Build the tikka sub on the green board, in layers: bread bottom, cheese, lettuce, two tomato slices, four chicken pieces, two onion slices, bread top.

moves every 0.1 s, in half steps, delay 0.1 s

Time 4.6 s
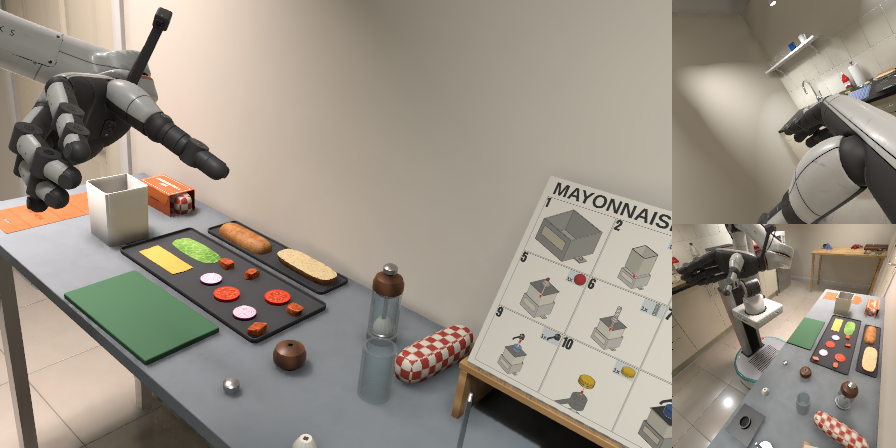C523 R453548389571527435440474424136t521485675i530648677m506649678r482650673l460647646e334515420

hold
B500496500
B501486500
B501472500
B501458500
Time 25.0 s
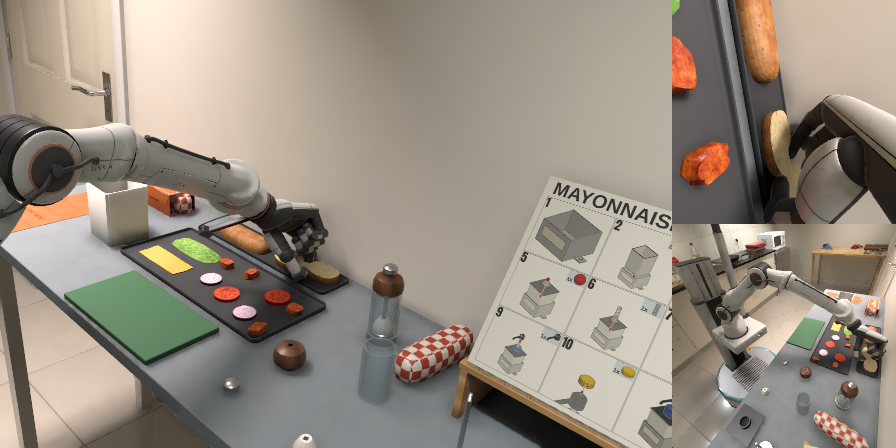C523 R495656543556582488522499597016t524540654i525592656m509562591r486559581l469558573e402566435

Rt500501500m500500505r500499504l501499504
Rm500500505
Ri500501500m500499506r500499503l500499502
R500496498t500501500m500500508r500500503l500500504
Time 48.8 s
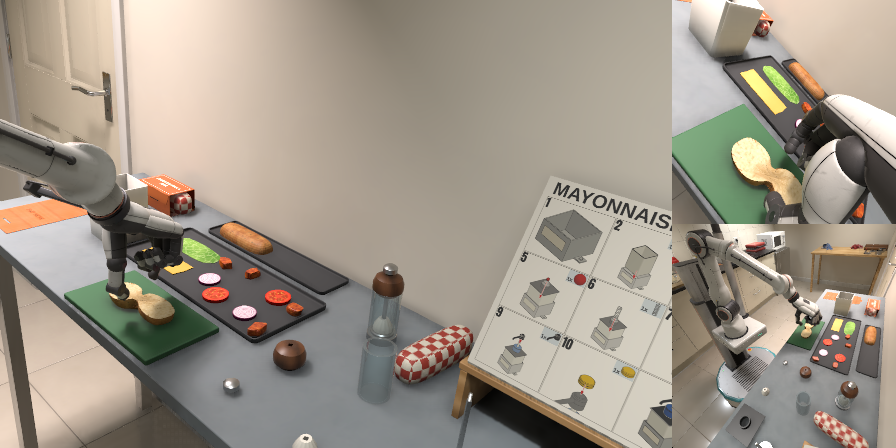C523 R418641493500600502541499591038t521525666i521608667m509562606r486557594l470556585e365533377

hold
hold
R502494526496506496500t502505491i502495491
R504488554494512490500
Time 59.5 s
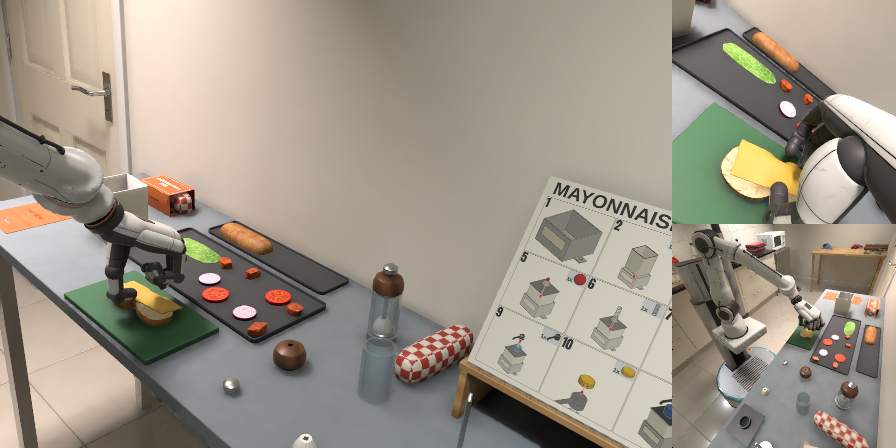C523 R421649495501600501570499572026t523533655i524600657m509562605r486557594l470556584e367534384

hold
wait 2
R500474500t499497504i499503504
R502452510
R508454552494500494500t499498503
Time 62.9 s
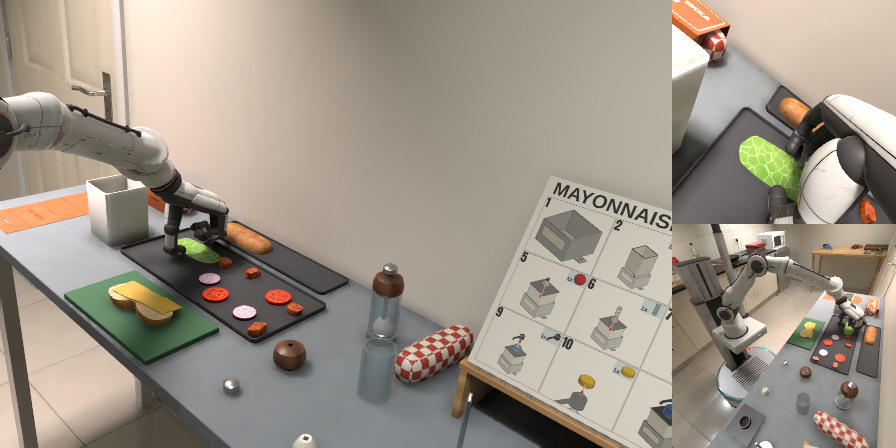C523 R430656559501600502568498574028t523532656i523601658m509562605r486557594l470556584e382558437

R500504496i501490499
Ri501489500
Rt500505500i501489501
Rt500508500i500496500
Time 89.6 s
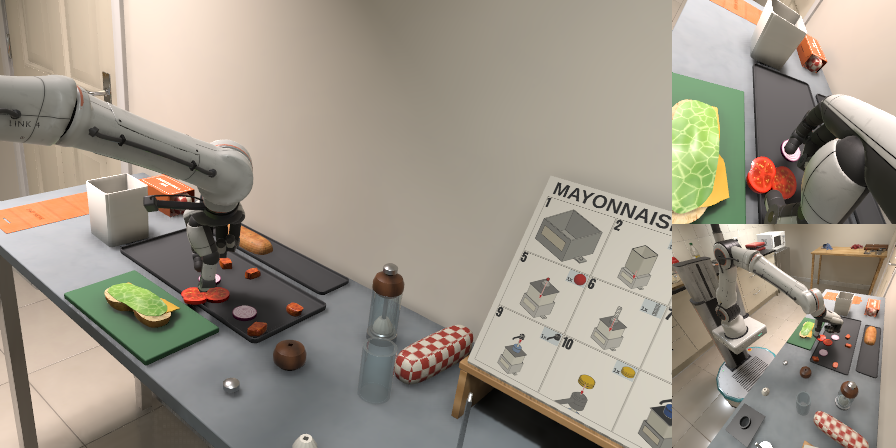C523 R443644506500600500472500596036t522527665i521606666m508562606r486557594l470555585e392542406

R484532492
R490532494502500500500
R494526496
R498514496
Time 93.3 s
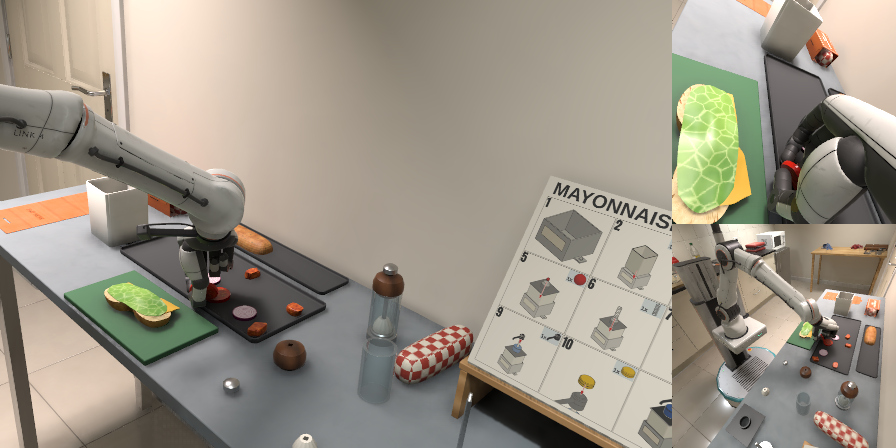C523 R441655505500600501471499596000t525551654i526582656m509562596r486559586l469557577e393543408

R498484498
R498482498t500501500i500499500
R498478498
R500476498
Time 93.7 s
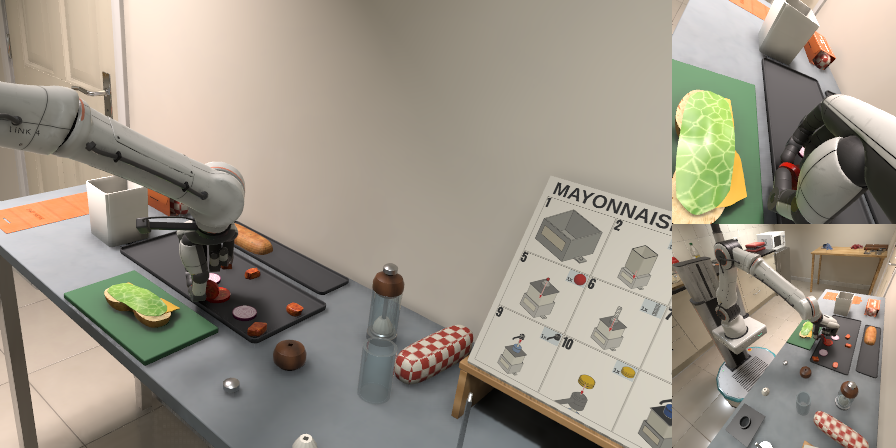C523 R441652505500600501471499596000t525552654i526581656m509562597r486559586l469557578e392543407

R500474498t500501500i500499500
R500476496
R500478498t500501501i500499501m500500509r500498508l501498507
R500482498t499504501i500496501
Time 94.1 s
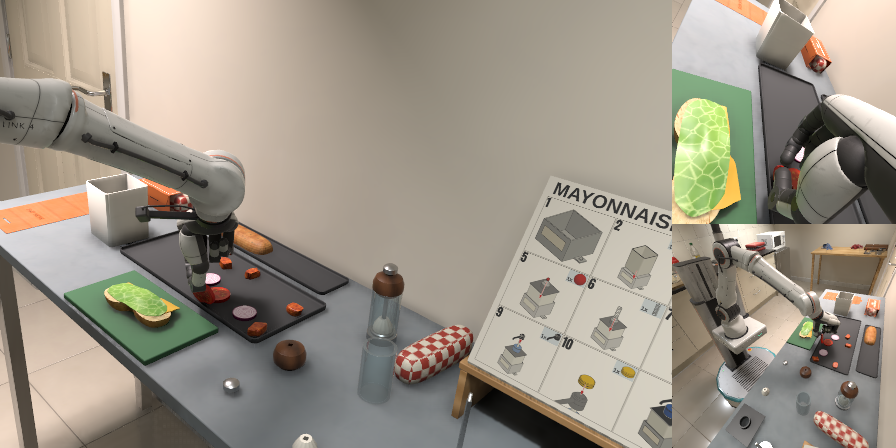C523 R441647505500600501471499596000t525553654i526581656m509562597r486559586l469557578e390542405

Ri500495500
Rt500504500i501495500
Rt500500499i500499499
Rt500502498i500497498m500500498r500500498l500501498
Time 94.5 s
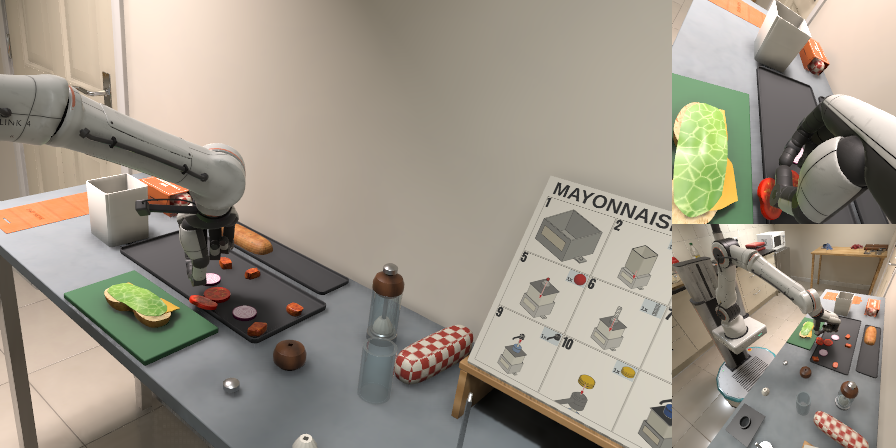C523 R441645505500600501471499596000t524557655i527576657m509562605r486557593l470555584e390541405

Rt500503498i500497498m500499495r500500496l501500496
Rr500500496l501500496
R502498500500496500500t500500501i500500501l501500498
R506498504500488500500t498488505i498512504m499500502r500500501l500500501
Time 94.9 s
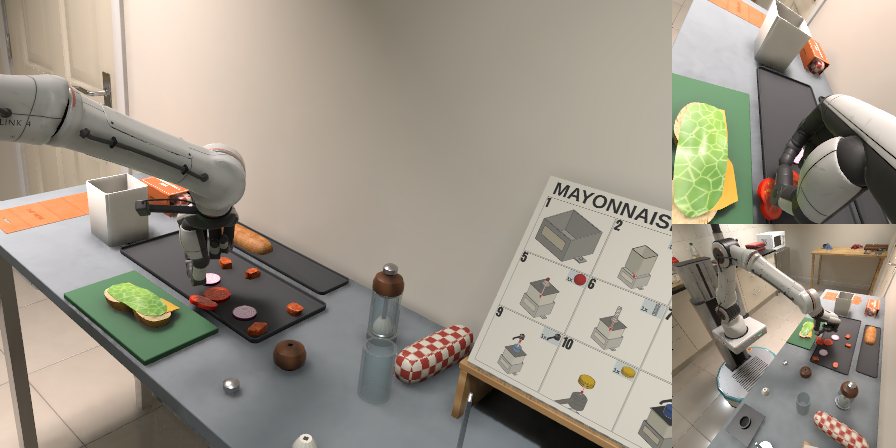C523 R441645505500600501471499596000t524557654i526575656m509561601r486557589l470555580e390541405

R512500506500480500500t496477507i496524506m499500503r500500503l500500503
R514500506500478500500t496474506i496525505m500500503
R514502508500478500500i497516502m500501503r500500503l500500502
R512502508500476500500i499507500l500500502
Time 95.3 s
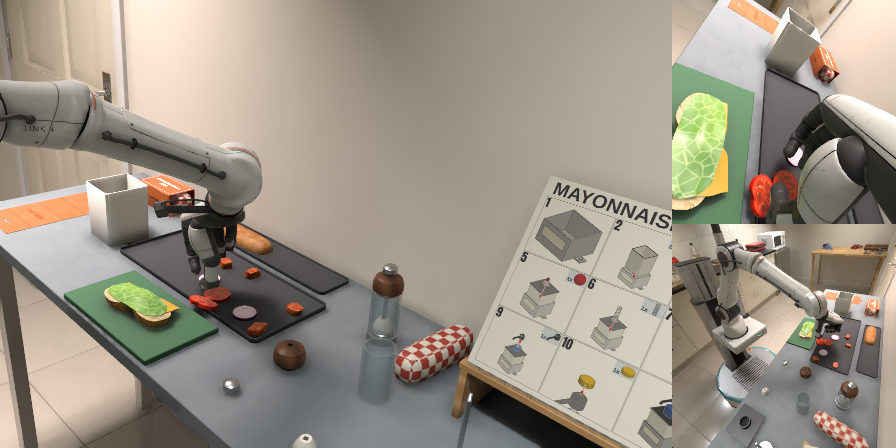C523 R443645507500600501457499590027t520532661i522601663m509561604r486557592l470555583e394544409

R512502508500476500500
R514502508500478500500
R514504508498478502500t502500499
R514504508498478502500
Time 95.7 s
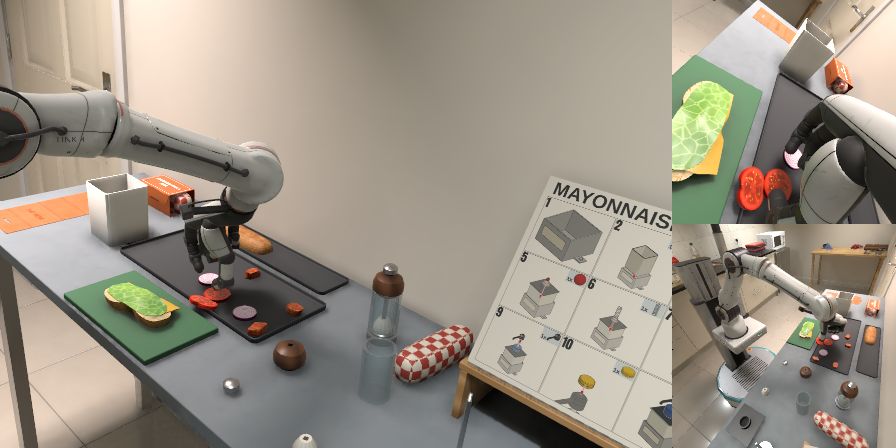C523 R446646510500600501441499581034t520528662i522605662m509562605r486557594l470555585e400549414

R514506508500478500500
R514506508500478500500
R512506508500478500500
R512506508500478500500
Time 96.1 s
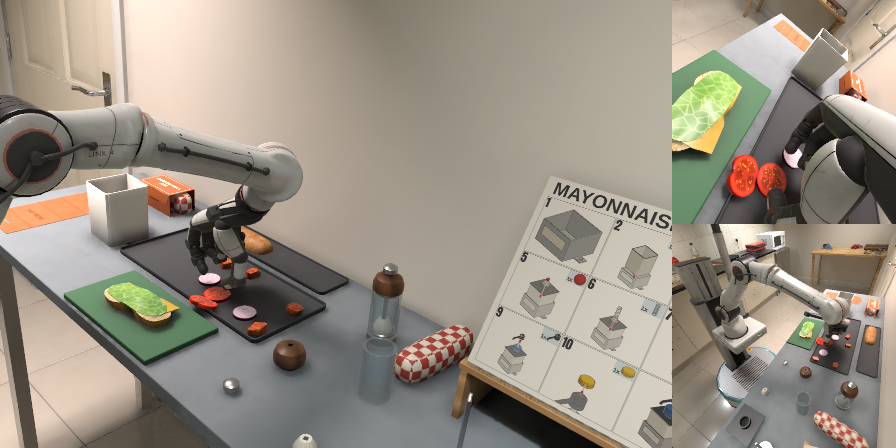C523 R450647512500600500428500569034t522528661i522605662m509562605r486557594l470555585e406556421

R512506506500480502500
R510504506500484502500
R506502502500490500500
hold
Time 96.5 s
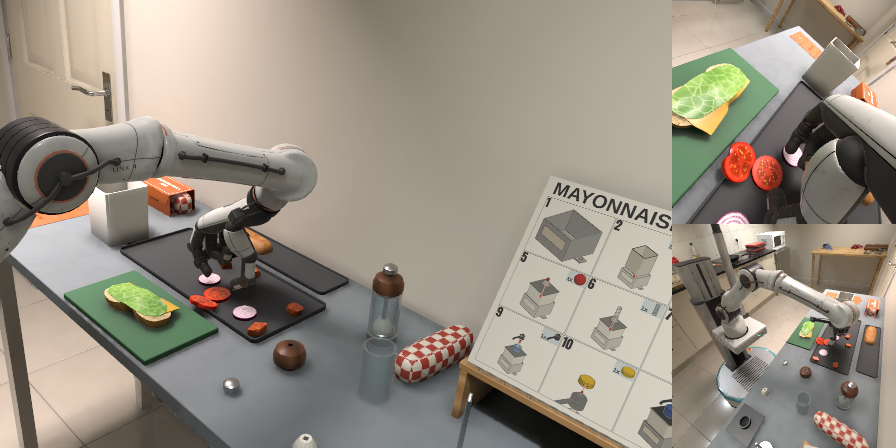C523 R452649514499600500419499559034t522528661i522605662m509562605r486557594l470555585e411564426

hold
hold
R492512488
R488528480502500500500
R492528486
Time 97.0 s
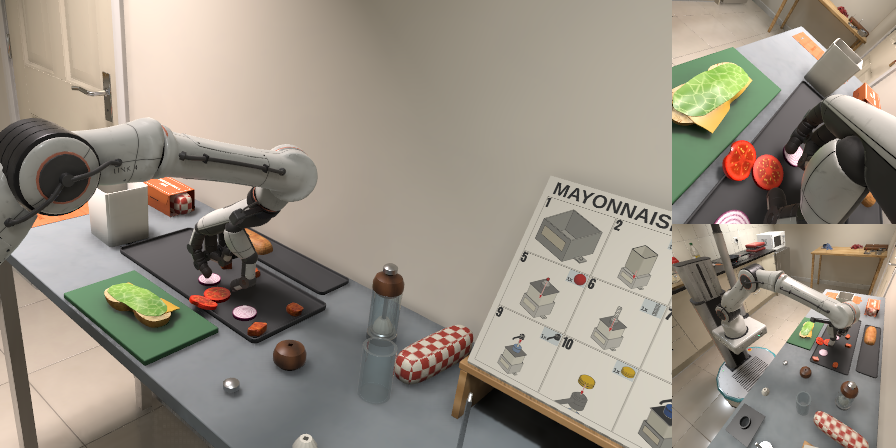C523 R451650513499600500419499558034t522528661i522605662m509562605r486557594l470555585e411564426

R498520494
R498516498
R500514498
Rt500500501
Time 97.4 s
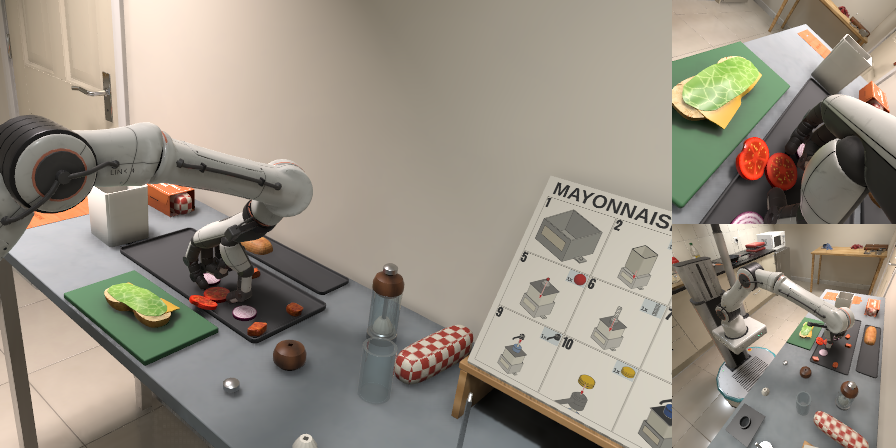C523 R450655511499600501419499558034t522528660i522605662m509562605r486557594l470555585e411563425

hold
hold
R500518500t502506495i502494495
R502526502t502511494i502488494
R500524500t500504500i500496500m500500499r500500499l500500499
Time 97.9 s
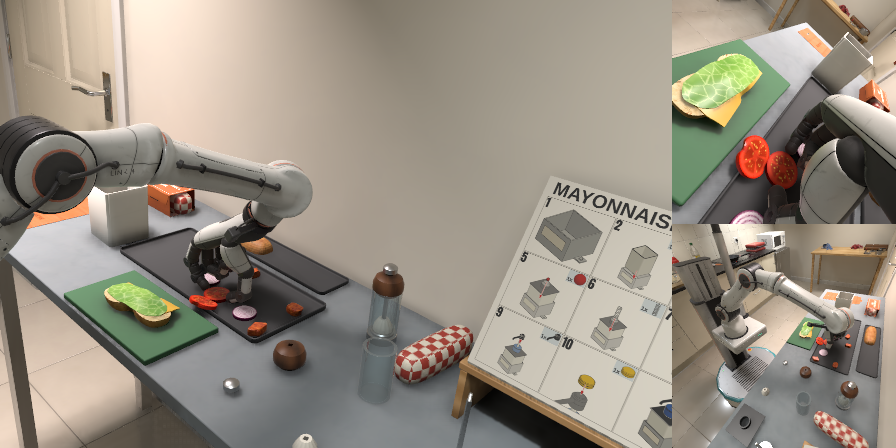C523 R451656512500600501419499558027t523533657i523601658m509562605r486557594l470555585e411563425

Rt501510497i502489495m500500496r500501496l501501497
Rt502519493i503482492m500499495r500500496l501501496
Rt502522491i503480490m500500495r500500496l501501496
Rt502521493i503482493m500500495r500500496l501501496
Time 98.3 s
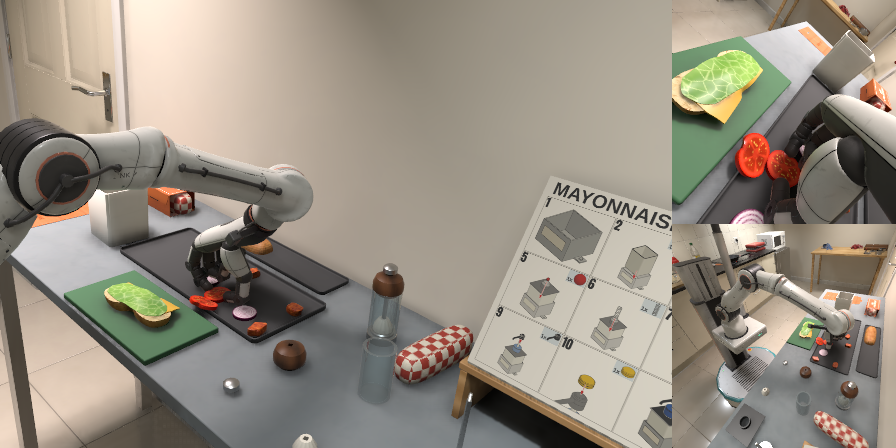C523 R451658512500600501419499558015t524540652i525592653m509562601r486557590l470556581e412564426

Rm500500496r499500496l501501497
Rt502516495i502485495m500500496r499501496l500501497
Rt502514496i502487496m500500496r500501496l500500497
Rt502510497i502490498m500500496r500501496l500501497
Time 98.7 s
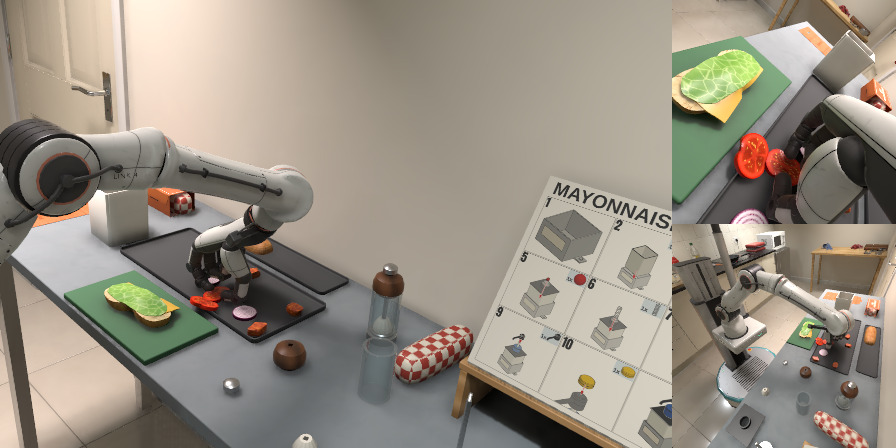C523 R451658512499600501419499558009t524545652i525589653m509562595r486558585l470558577e412564426

Rt502507499i501493500m500500496r500501496l500501497
Rt501504500i500495500m500501496l500501497
Rt501501501i500498501m500501496r500501496l500501497
Rt501500501i500500501m500502499r499502499l500501499
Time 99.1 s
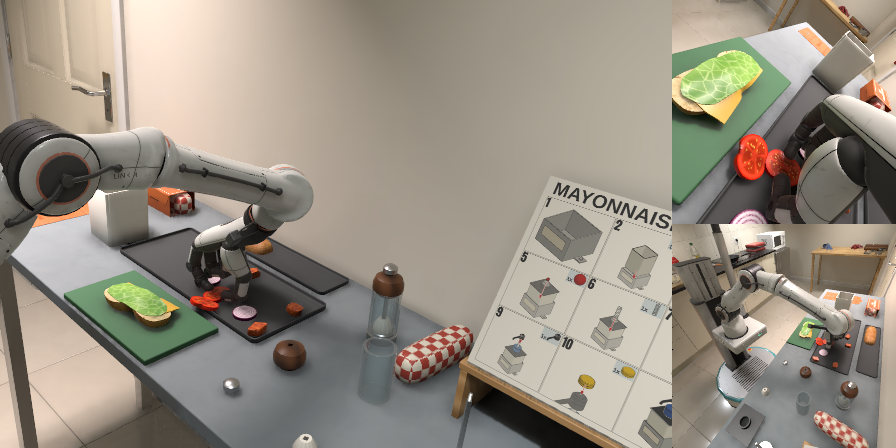C523 R451658512499600501419499558011t524544653i525590655m509563590r486558580l469559573e412564426

R500506496i500499501m500500504r499501502l501499502
R500500496t500502500m500499506r500500505l501498504
R500498496i500497500l501498504
R500494498m500500503
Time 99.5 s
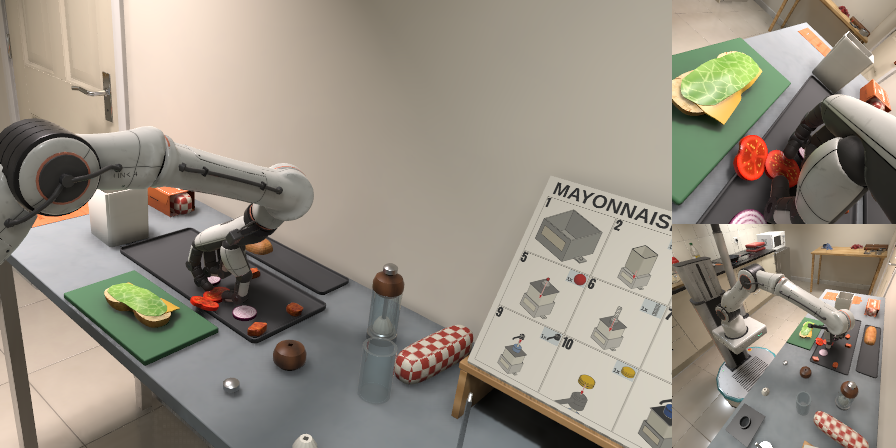C523 R451657512499600501419499558015t524541654i525592656m509562594r486559583l469558575e412564426

R500490498r500500501
R498486498
R498482498
R498478496
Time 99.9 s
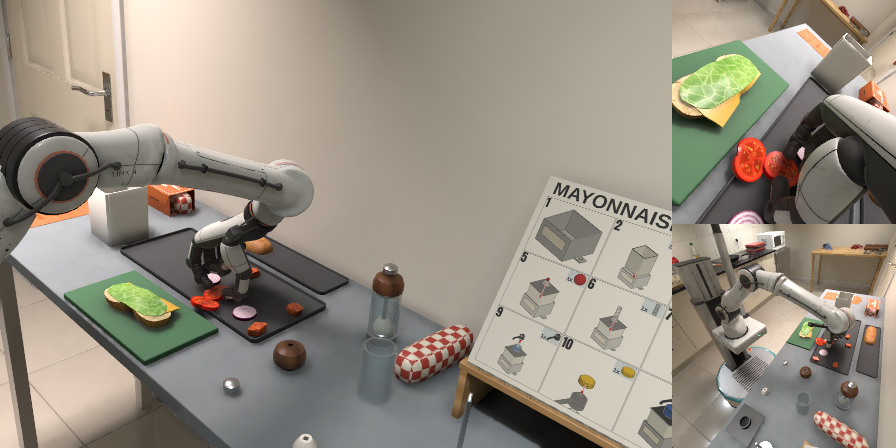C523 R451655512499600501419499558014t524541655i524591656m509563596r486559584l469557577e411564426

R498474494
R494468492
R488460486
R484458482
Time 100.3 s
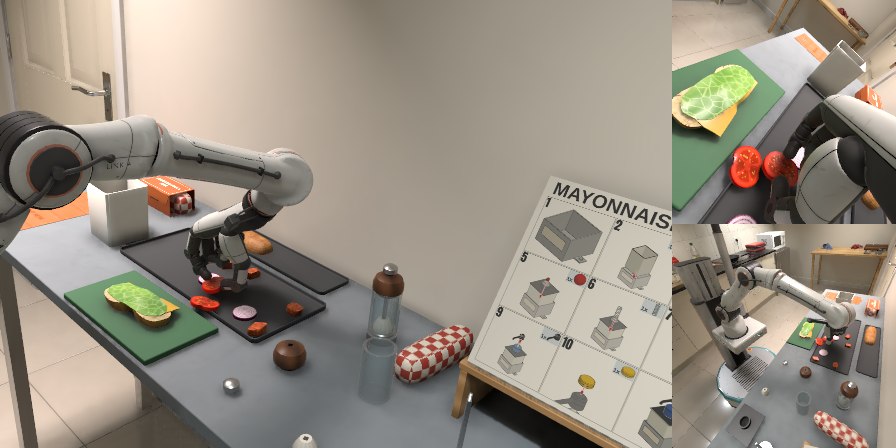C523 R450649511499600501419499558014t524541655i524591656m509563596r486559584l469557577e410561424

R486468484
R492480490
R496492494
hold
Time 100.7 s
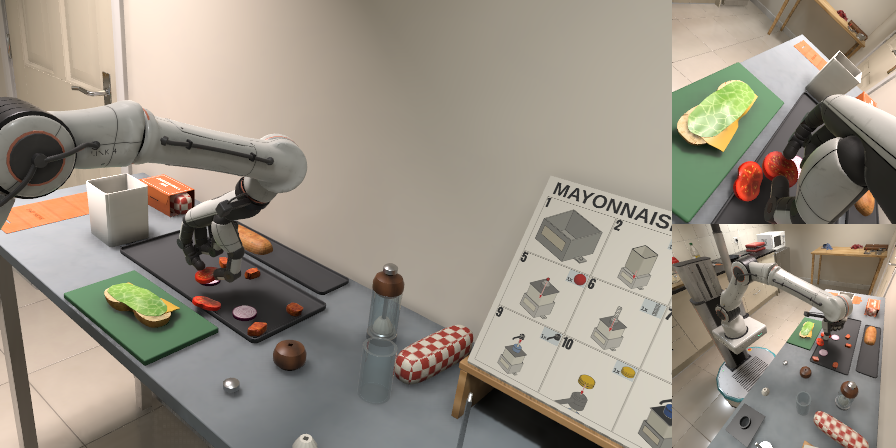C523 R447643508500600501419499558014t524541655i524591656m509563596r486559584l469557577e407557421

R500498498
hold
R498498496
R492496490500510500500
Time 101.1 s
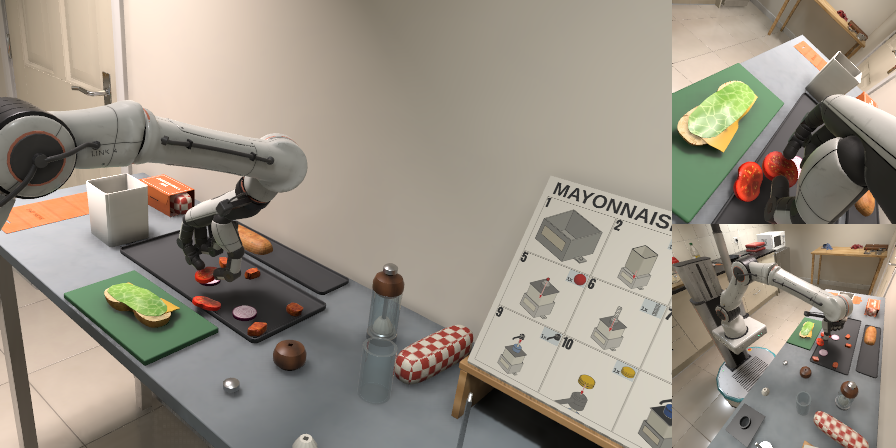C523 R447643508499600501419499558014t524541655i524591656m509563596r486559584l469557577e407557421

R486494484500522500500
R478492476500532500500
R474492470500538500500
R472490468502540500500
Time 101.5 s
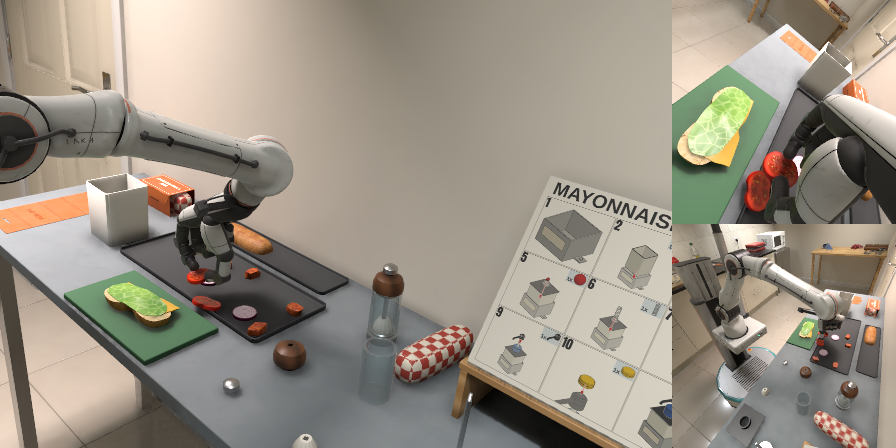C523 R444643505499600500431499572014t524542655i524591656m509563596r486559584l469557577e402551416

R472492468502542498500
R472494468500542498500
R470496468500542500500
R472496470500542500500
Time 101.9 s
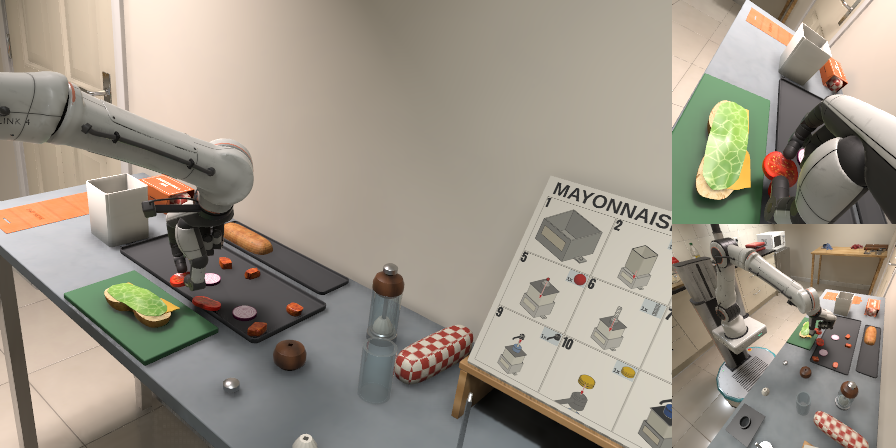C523 R438642498500600501458499591014t524542655i524591656m509563596r486559584l469557577e390541403

R472496470500540498500
R470498468500540498500
R470502468500542498500
R472502470500542498500
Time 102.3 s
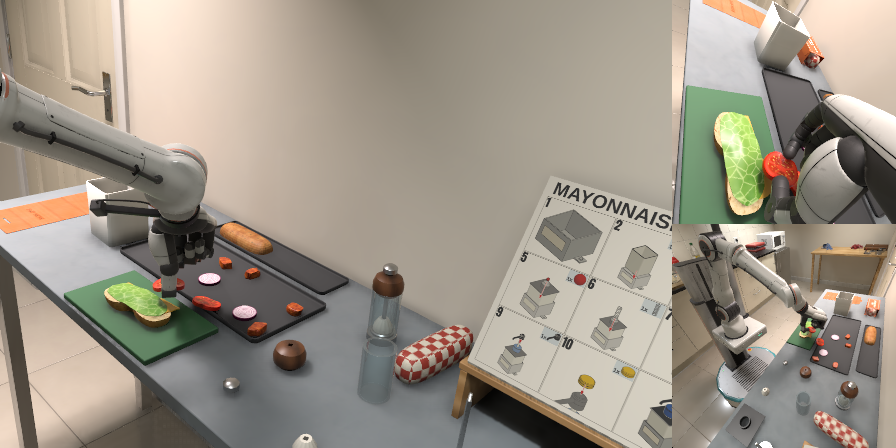C523 R432642492500600501489499599014t524542655i524591656m509563596r486559584l469557577e378535392

R474504472500538500500
R478512476500530500500
R484522482500522498500
R492526490500512498500t500501500
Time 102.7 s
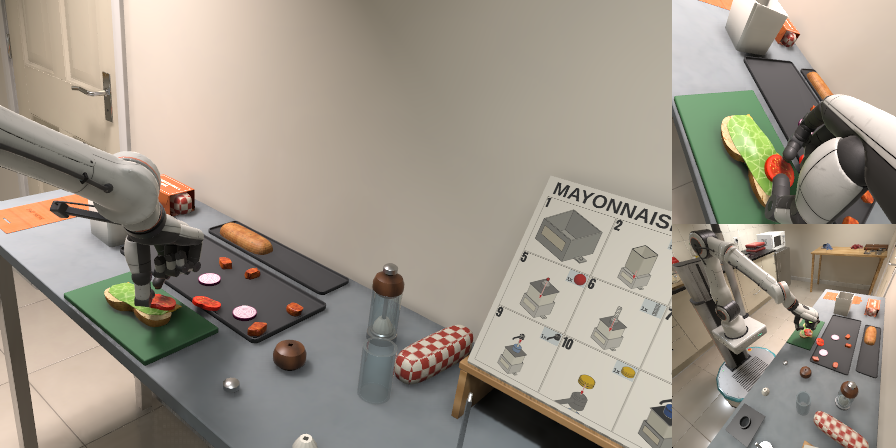C523 R427644486500600501516499599010t524544654i525589655m509563596r486559584l469557577e368533382

R498522496t500498501i500501501m500499510r500498509l501498508
R500512500t501500500i500499500m500499508r500498508l501499507
R500504498t500501501i500499501m500500507r500499507l500499506
Rt500502500i500499500m500500501r500500501l500500501
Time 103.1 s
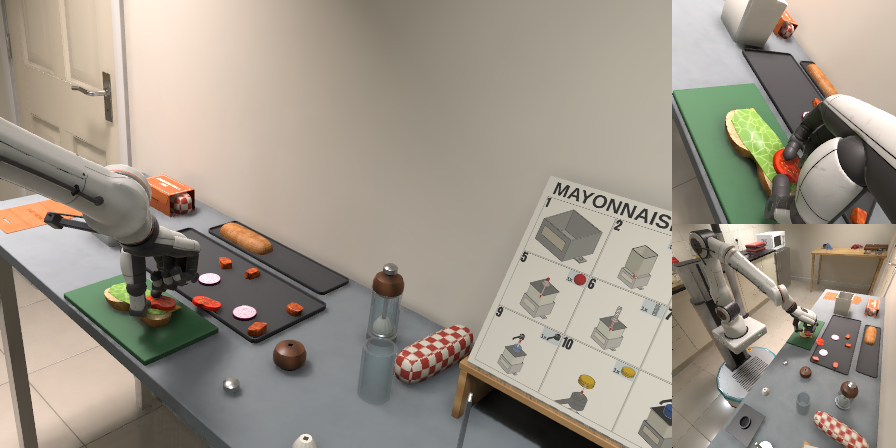C523 R426648486501600501519499598010t525544654i525589656m509561603r486557592l470556583e368533381

Rt499500500i500501500m500500502r500500501l500500501
Rt500501500i500499500
hold
hold
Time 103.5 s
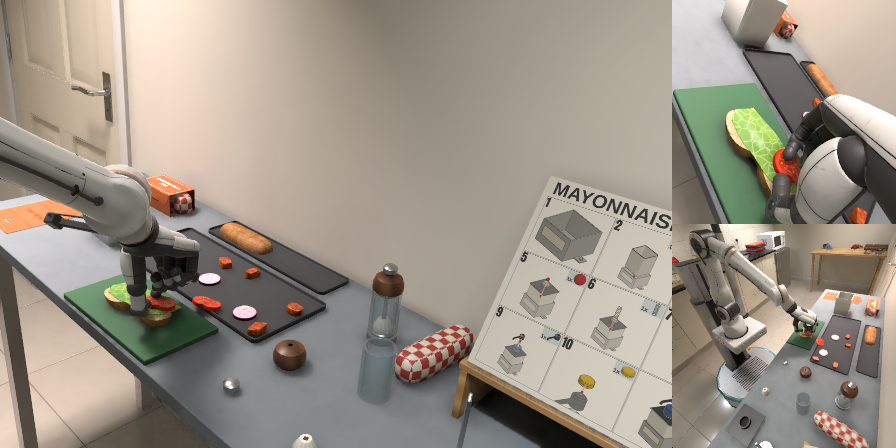C523 R426648485501600501519499598009t524545655i525589656m509561605r486557594l470555585e368533381

R500500498
R498500496
R496500494
R496500492
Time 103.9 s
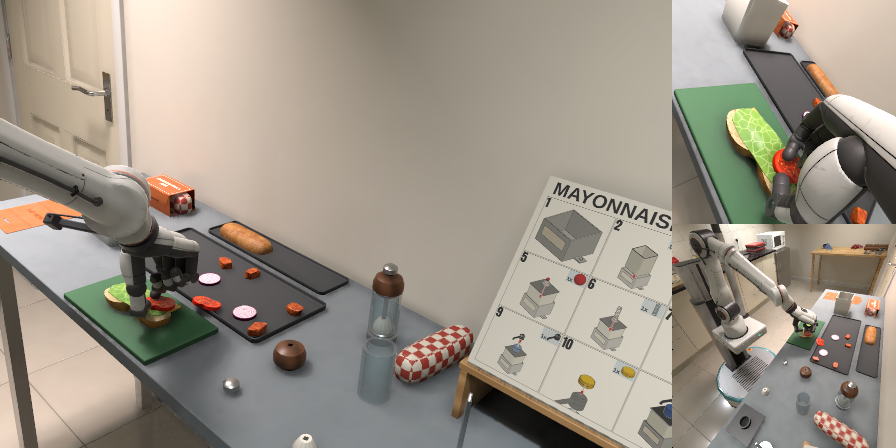C523 R426648485501600501519499598008t525546655i525588656m509561606r486557594l470556585e368533381

R494500490
R494498490
R496498492
R496498494
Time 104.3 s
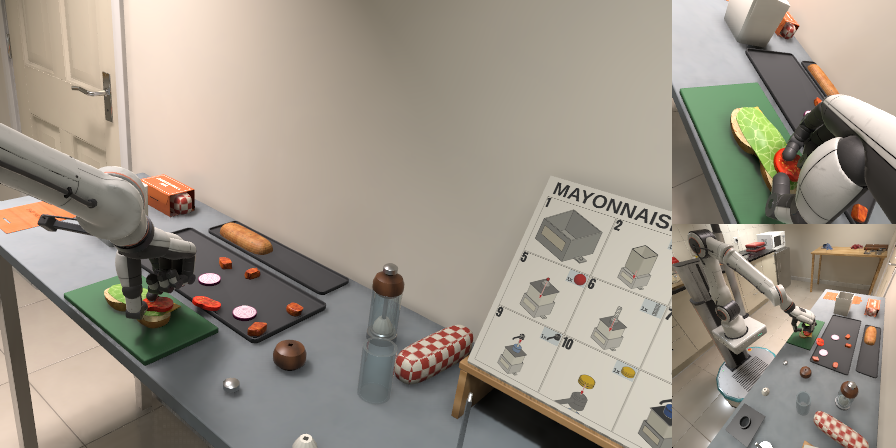C523 R424648484501600501519499598008t525546655i525588656m509561606r486557594l470556585e367533380

R498494496
R500490498
R502482500
R504478502
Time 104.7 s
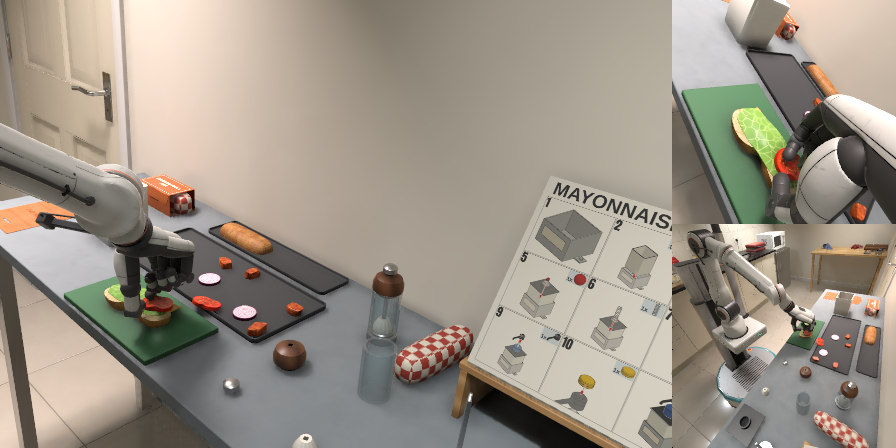C523 R424647483501600501519499598008t525546655i525588657m509561606r486557594l470556585e366533379

R506476506
R506478506
R504486504
hold
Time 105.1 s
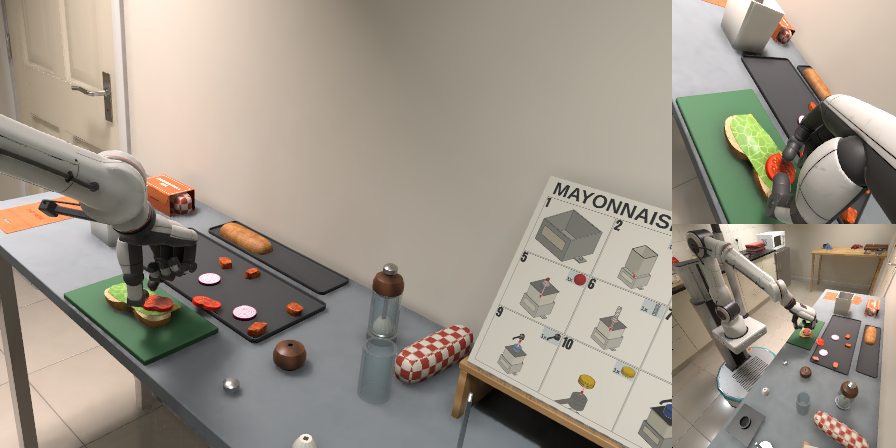C523 R425642484501600501519499598008t525546655i525588657m509561606r486557594l470556585e365533378

hold
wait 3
R500500500
hold
hold
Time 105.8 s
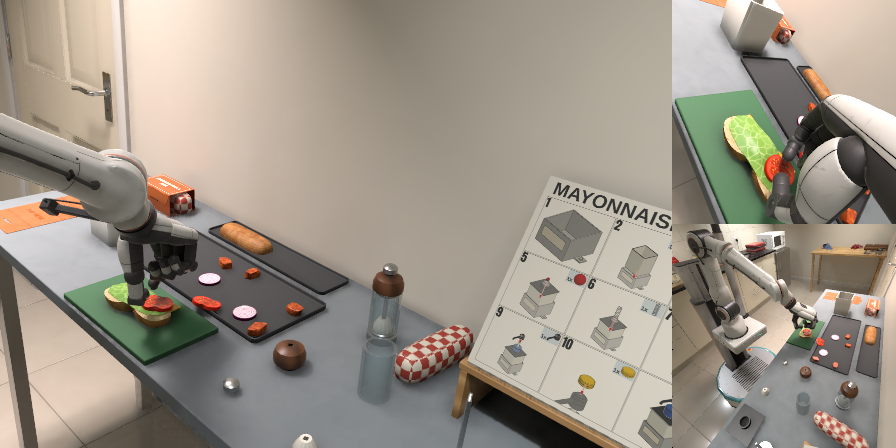C523 R425642485501600501519499598008t525546655i525588657m509561606r486557594l470556585e365533378

R504498500500502500500t500499500i500501500
R524500514500506500500t499493500i499506500
R548504530500512500500t499488500i498511500
R564506540500516500500t499489500i498510500
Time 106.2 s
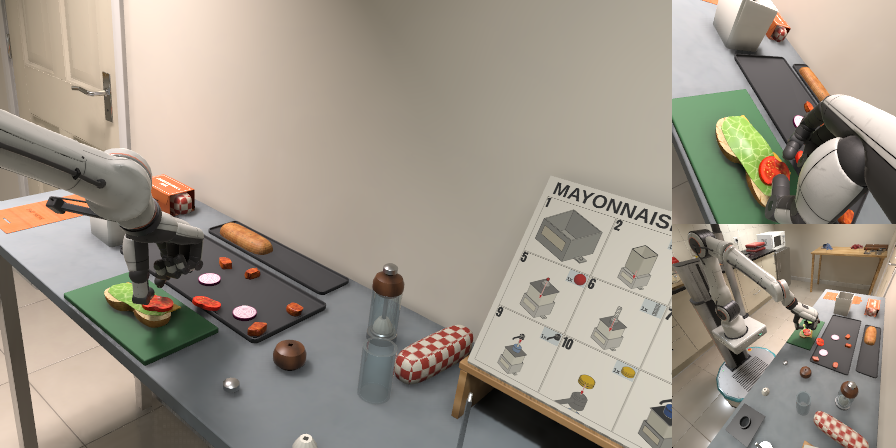C523 R429642487501600501522499598014t524541655i524592657m509561606r486557594l470556585e367533380

R570506544500518500500i499506500
R568512542500516500500t500498500
R562522540502516498500
R544534532
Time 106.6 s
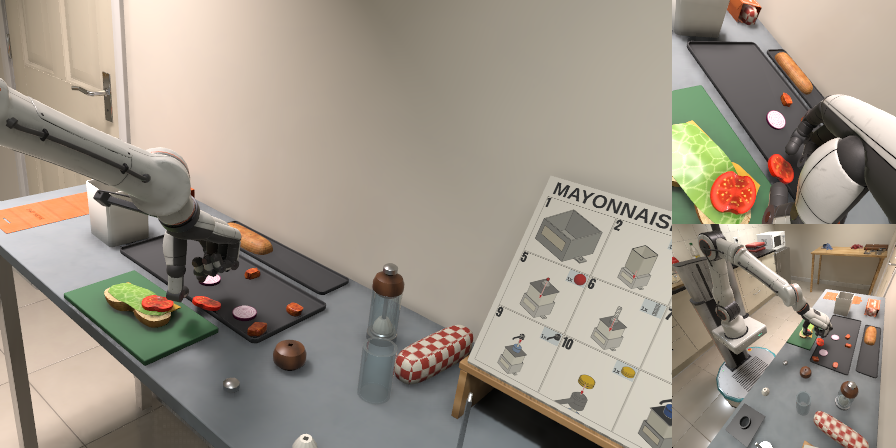C523 R444645497499600500534500594027t523533655i523600657m509561606r486557594l470556585e376535392

R522542520502504498500
R510538514
R504526510
R504512514
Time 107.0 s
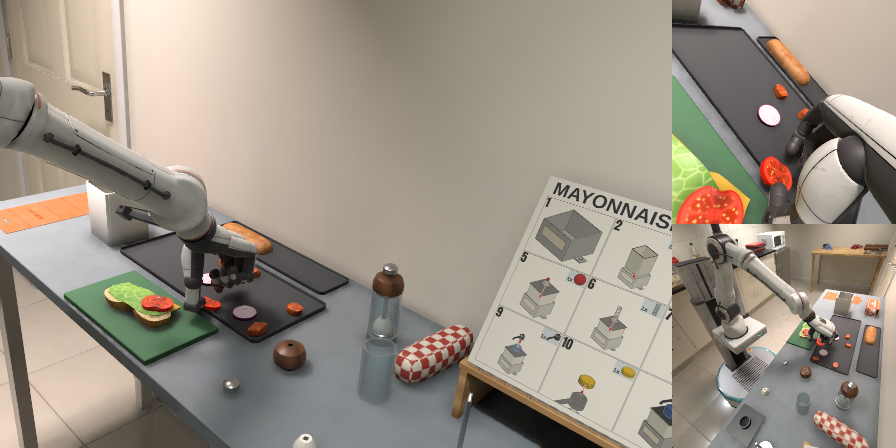C523 R449653502499600500537500593027t523533655i523600657m509561606r486557594l470556585e383538400

R506502518
R508500520
R508498520
R506500516
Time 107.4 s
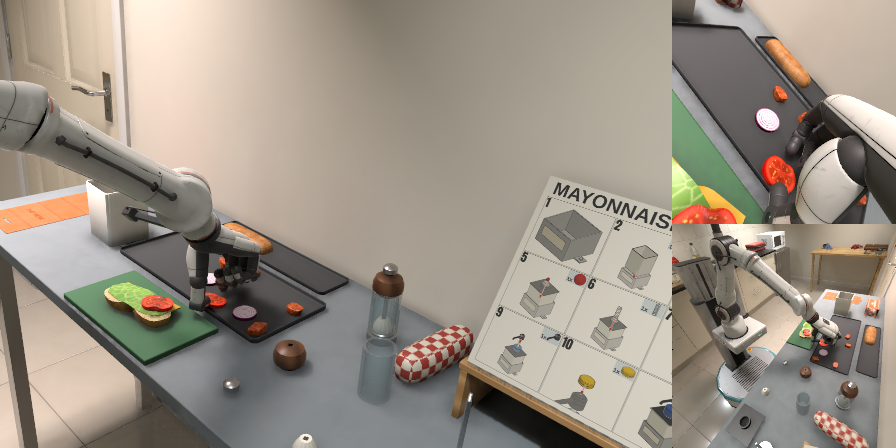C523 R451655506500600501537500593027t523533655i523600657m509561606r486557594l470556585e386539403

R506502514
R506506512
R506508512
R504508512
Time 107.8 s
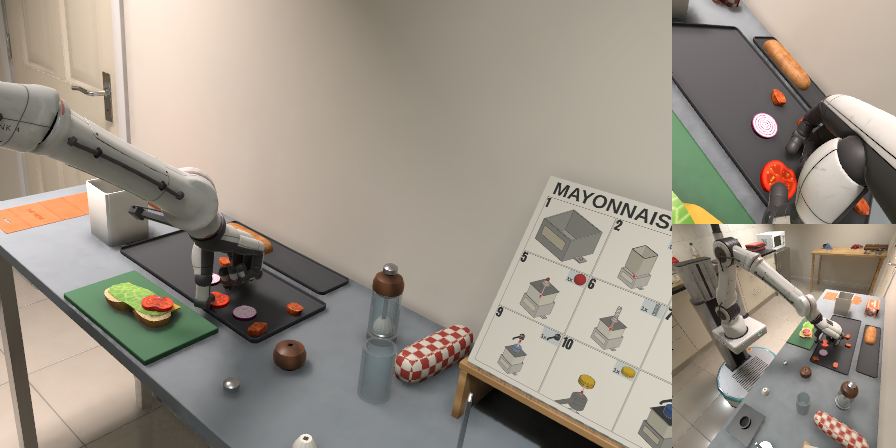C523 R452656510500600501537499593027t523533654i523600657m509561606r486557594l470556585e388541406

R504508512
hold
hold
R498506498
